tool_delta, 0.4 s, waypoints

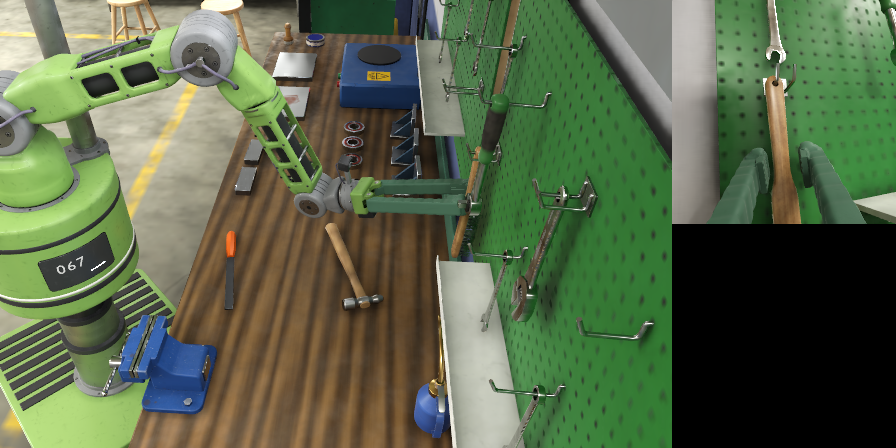R 240 691 877, 88 -28 -37, -40 -4 -92, 35. Camera 1093, 0 66 76, 100 0 0

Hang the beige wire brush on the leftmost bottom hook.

R524500423490500498500
